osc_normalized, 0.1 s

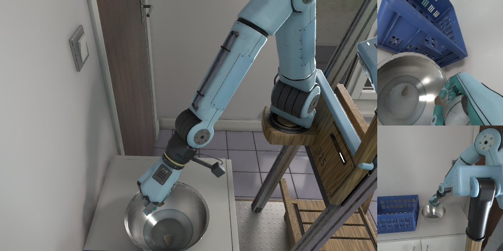R 650 303 918, 21 -16 -97, 55 83 -2, 7, tips 18 30 106, 18 60 108, 6 44 67, -10 41 60, -22 40 54. Camera 553 783 1604, 2 -76 -65, -100 -4 1

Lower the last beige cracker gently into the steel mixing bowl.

[0.000, 0.000, 0.000, 0.000, 0.000, 0.000, 0.90, 0.000, 0.000, 0.000, 0.000, 0.000, 0.000, 0.000, 0.000, 0.000, 0.000, 0.000, 0.000, 0.000, 0.000, 0.000]
